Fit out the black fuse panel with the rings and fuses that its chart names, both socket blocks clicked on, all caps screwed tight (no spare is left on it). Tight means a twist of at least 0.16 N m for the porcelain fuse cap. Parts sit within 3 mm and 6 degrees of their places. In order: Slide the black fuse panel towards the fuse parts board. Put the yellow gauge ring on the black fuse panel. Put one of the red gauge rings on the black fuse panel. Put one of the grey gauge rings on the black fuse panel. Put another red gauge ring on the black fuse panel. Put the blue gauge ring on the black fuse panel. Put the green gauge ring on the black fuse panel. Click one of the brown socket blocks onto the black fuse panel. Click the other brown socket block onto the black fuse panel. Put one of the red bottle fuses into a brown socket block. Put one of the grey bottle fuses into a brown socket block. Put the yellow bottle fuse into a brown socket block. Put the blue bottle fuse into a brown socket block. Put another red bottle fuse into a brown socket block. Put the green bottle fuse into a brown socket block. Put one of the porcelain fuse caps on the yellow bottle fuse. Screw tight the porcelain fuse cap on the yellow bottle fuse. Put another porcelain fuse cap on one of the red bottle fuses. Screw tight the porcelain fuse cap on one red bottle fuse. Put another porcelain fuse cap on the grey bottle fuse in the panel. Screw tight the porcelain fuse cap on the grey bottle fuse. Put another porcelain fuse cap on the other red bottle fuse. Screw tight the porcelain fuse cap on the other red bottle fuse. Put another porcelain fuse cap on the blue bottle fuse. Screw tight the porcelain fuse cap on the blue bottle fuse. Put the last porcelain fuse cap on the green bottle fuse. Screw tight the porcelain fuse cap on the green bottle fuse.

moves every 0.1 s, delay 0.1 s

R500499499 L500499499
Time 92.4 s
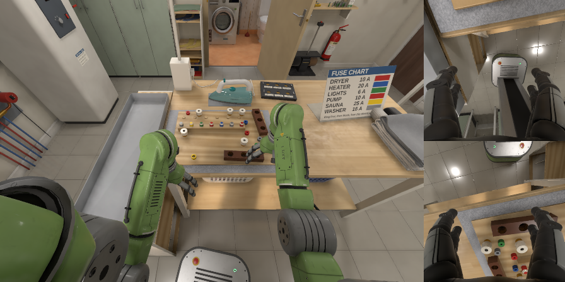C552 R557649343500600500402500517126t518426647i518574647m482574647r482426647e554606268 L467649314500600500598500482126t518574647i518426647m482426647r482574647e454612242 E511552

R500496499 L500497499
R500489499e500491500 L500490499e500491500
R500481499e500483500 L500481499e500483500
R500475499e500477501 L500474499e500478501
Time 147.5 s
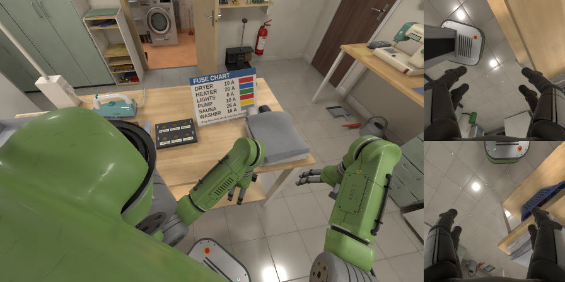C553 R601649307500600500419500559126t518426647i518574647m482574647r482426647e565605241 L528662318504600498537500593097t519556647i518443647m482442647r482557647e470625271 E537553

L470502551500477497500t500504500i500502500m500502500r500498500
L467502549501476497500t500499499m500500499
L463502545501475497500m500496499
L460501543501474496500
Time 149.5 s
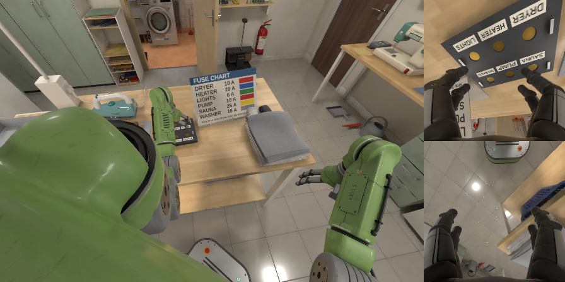C553 R601648307500600500419500559126t518426647i518574647m482574647r482426647e565605241 L451668409505595531401501516094t519555646i518445647m482445647r482555647e461628315 E537553

L477506551506477501500
L479508550505479501500
L486511541504482501500e498466534
L494512530504486501500
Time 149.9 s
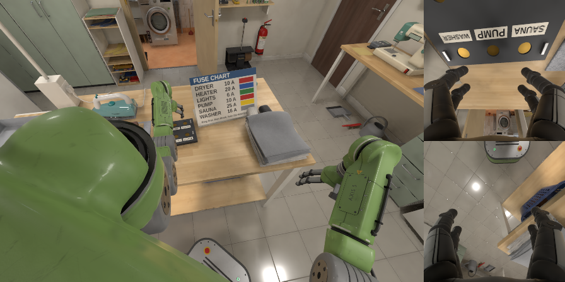C553 R601648307500600500419500559126t518426647i518574647m482574647r482426647e565605241 L440671430495593536401500485094t519555646i518445647m482445647r482555647e458618330 E537553

L500508515
L501502504
L502499499
hold
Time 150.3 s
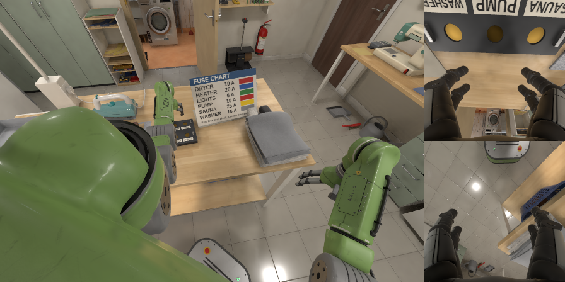C553 R601649306500600500419500559126t518426647i518574647m482574647r482426647e565606240 L439675436491592537403500476094t519555646i518445647m482445647r482555647e458611336 E537553

L501501498
L501507497
L502515497
L502518497
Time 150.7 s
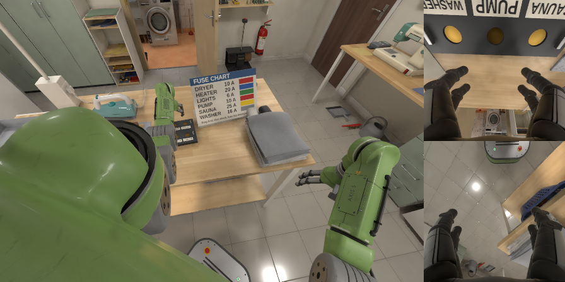C553 R601649306500600500419500559126t518426647i518574647m482574647r482426647e565606240 L439677436491592538403500476094t519555646i518445647m482445647r482555647e458612336 E537553

L501516498
L500511498
L500508498
hold
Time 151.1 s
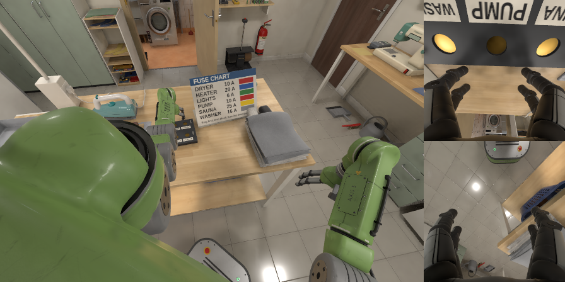C553 R601649306500600500419500559126t518426647i518574647m482574647r482426647e565606240 L440684436491592538403500476094t519555646i518445647m482445647r482555647e458611337 E537553

L501500498
L501499494
L502499490
L502499487
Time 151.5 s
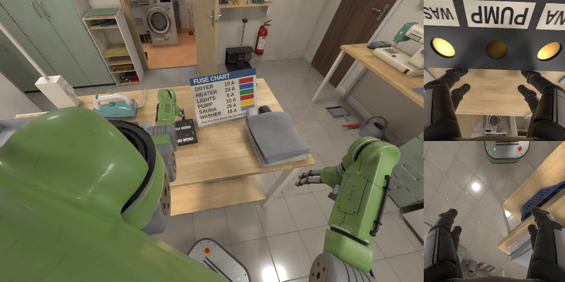C553 R601649306500600500419500559126t518426647i518574647m482574647r482426647e565606240 L440685435491592538403500476094t518555646i518445647m482445647r482555647e458612336 E537553

L504499484
L505500476
L506500468
L507500460
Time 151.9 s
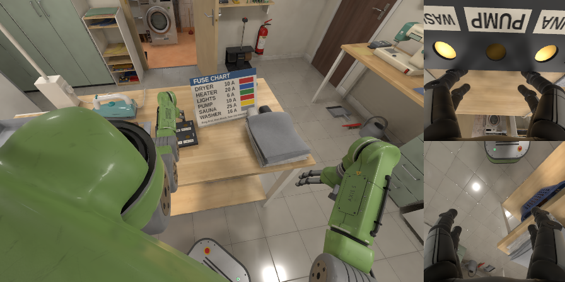C553 R601649306500600500419500559126t518426647i518574647m482574647r482426647e566606239 L441684429490592539403500476094t518555647i518445647m482445647r482555647e460619329 E537553

L508500455
L509501452i500499500
L509501452t501500500
L509501453
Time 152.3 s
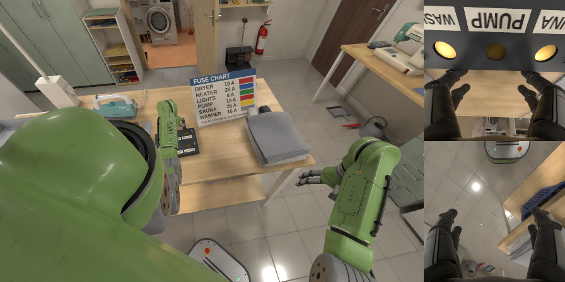C553 R601649306500600500419500559126t518426647i518574647m482574647r482426647e565606240 L444684413490592539403500476094t518555647i518445647m482445647r482555647e462631314 E537553

L509501453
L509501455t501501500
L508501457
L507501464t502501500
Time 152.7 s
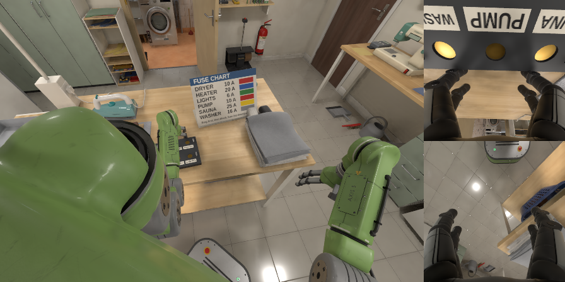C553 R601649306500600500419500559126t518426647i518574647m482574647r482426647e565606240 L447684396490592539403500476094t518555647i518445647m482445647r482555647e465638298 E537553

L505501472i500500499
L503501483t501501500
hold
hold
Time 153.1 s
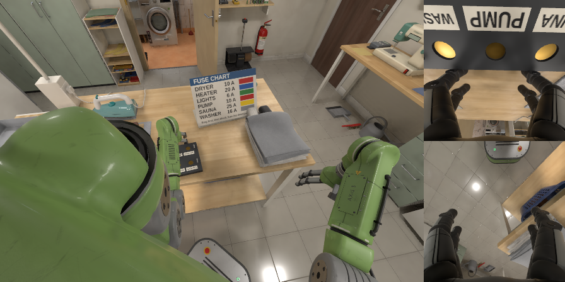C553 R601649307500600500419500559126t518426647i518574647m482574647r482426647e565606241 L449684388490592539403500476094t519555647i518445646m482445647r482555647e467641289 E537553

hold
L500500501
L499500505
Li500500501
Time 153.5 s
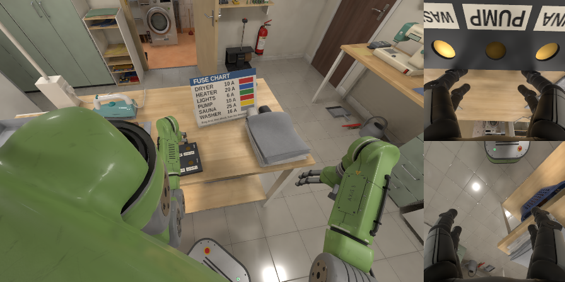C553 R601649307500600500419500559126t518426647i518574647m482574647r482426647e565606241 L449685389491592538403500476094t519555647i518445646m482445647r482555647e466641290 E537553

L500497502t499500500
L500488500
L499477498500501500500
L492468488498503499500
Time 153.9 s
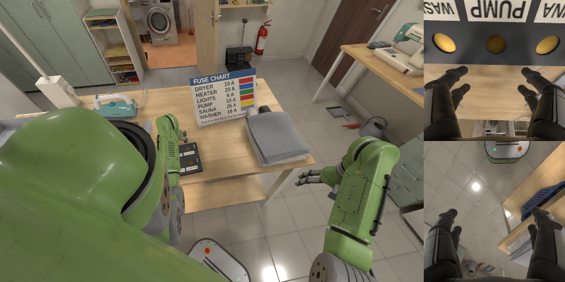C553 R601649307500600500419500559126t518426647i518574647m482574647r482426647e565606241 L448682390491592538403500476095t519556647i518445647m482445647r482555647e466640291 E537553

L484466476496505499500
L476472465494506499500
L471483457493507499500
L469492454492507499500
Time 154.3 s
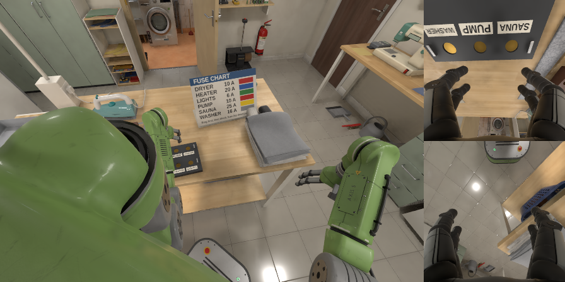C553 R601649307500600500419500559126t518426647i518574647m482574647r482426647e565606241 L441670380494594533401500483094t518555647i518445647m482445647r482555647e464638290 E537553

L468496453491508499500
L467498453491508500500
L468500453491508500500
L468500452490509500500
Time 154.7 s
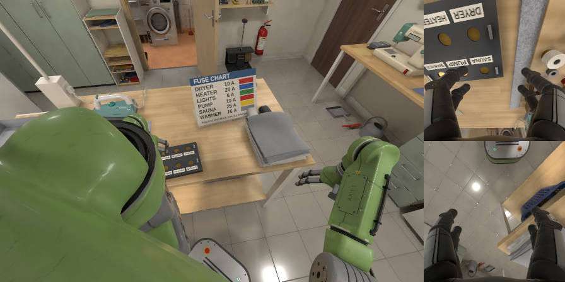C553 R601649307500600500419500559126t518426647i518574647m482574647r482426647e566606241 L429669361499597524400500494094t518556647i518445647m482445647r482555647e463637284 E537553

L468500452490509500500
L467500452491508501500
L468501453491508501500
L468502453491508501500
